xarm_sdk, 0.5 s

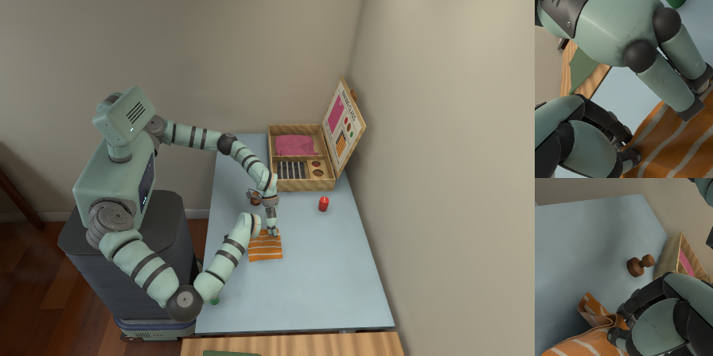R 489 -86 86, 14 0 -99, -3 100 0, 1, tips 13 35 103, 17 49 104, 3 49 105. L 568 -80 84, 17 1 -99, -7 100 0, 0, tips 14 -35 102, 18 -48 105, 3 -48 104. Base. Camera 512 -771 1042, 3 72 -70, 100 -2 2
right.set_servo_cartesian([489.4, -86.4, 85.7, -179.9, 8.0, -178.2])
right.set_gripper_position(10)
right.move_thumb(12.6, 35.5, 102.5)
right.move_index(17.2, 48.8, 104.1)
right.move_middle(3.1, 49.3, 104.7)
left.set_servo_cartesian([567.6, -80.2, 84.0, 179.9, 9.8, -175.8])
left.set_gripper_position(5)
left.move_thumb(13.9, -35.3, 102.2)
left.move_index(17.5, -48.4, 104.6)
left.move_middle(3.3, -48.4, 103.5)
base.move(0.0, 0.0, 0.0)

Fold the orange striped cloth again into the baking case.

right.set_servo_cartesian([493.3, -86.1, 115.5, -179.9, 8.0, -178.2])
right.set_gripper_position(0)
right.move_thumb(13.9, 45.4, 98.5)
right.move_index(16.9, 40.8, 101.1)
right.move_middle(3.4, 46.7, 103.3)
left.set_servo_cartesian([571.5, -80.3, 114.5, 179.9, 9.7, -175.8])
left.set_gripper_position(0)
left.move_thumb(14.4, -44.8, 98.3)
left.move_index(16.9, -40.6, 101.7)
left.move_middle(3.5, -47.0, 103.0)
